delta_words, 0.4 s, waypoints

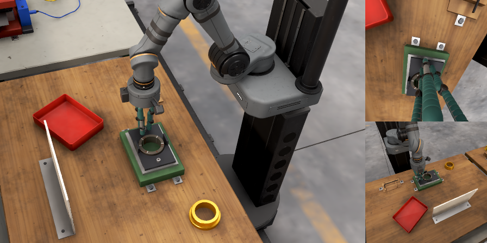R -57 1139 1031, 0 100 0, 23 0 97, 19. Base. Camera 1209, 5 73 68, 100 -6 0

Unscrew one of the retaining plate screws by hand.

R right 0 tipaway 1 cw 52 B500499500
